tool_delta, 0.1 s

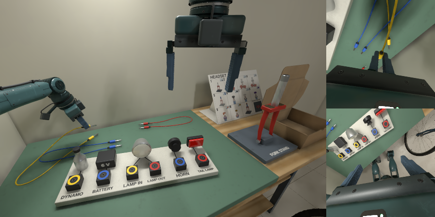R 77 87 288, 0 100 0, 99 0 -10, 110. L -354 354 539, 23 95 23, -66 -2 75, 12. Base. Head 6 27. Camera 461, 0 45 89, 100 0 0

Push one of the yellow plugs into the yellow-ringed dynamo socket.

L489451475506521523488 B500500500
